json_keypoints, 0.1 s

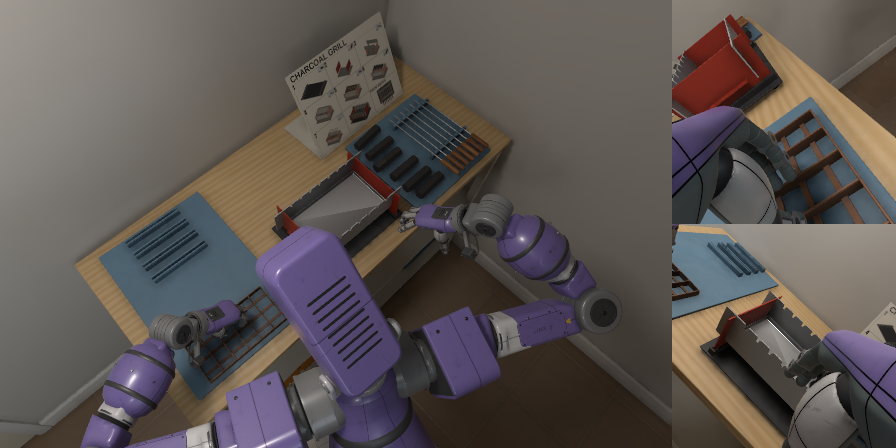R 317 -291 252, 0 0 -100, 82 57 0, 96, tips 16 -12 123, 21 106 124, 4 106 126, -12 107 122. L 348 222 73, 0 0 -100, -31 95 0, 28, tips 15 -26 124, 23 -68 125, 6 -68 126, -10 -40 66. Base. Camera -17 101 1222, 42 -19 -89, -40 -92 1
{"right": {"points": [316.7, -291.5, 372.0, 268.8, -324.1, 252.0, 364.2, -258.1, 252.1], "thumb": [15.6, -12.4, 123.0], "index": [21.4, 105.7, 124.2], "middle": [3.8, 106.4, 125.8], "ring": [-12.4, 107.1, 121.9]}, "left": {"points": [347.8, 221.3, 192.6, 340.5, 244.1, 72.6, 355.4, 199.0, 72.5], "thumb": [15.1, -25.6, 124.4], "index": [23.4, -67.9, 125.1], "middle": [6.1, -68.3, 125.7], "ring": [-10.1, -40.0, 66.2]}, "base": [0.0, 0.0, 0.000]}

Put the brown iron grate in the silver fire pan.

{"right": {"points": [316.8, -291.5, 372.1, 269.1, -324.2, 252.1, 364.0, -258.3, 252.1], "thumb": [15.5, -12.5, 123.2], "index": [21.5, 105.8, 124.5], "middle": [3.9, 105.9, 125.8], "ring": [-12.4, 106.4, 122.0]}, "left": {"points": [347.2, 221.6, 189.1, 340.9, 241.4, 69.1, 354.0, 202.2, 69.0], "thumb": [15.1, -29.6, 124.4], "index": [23.4, -64.9, 125.1], "middle": [6.1, -63.3, 124.7], "ring": [-10.1, -40.0, 66.3]}}
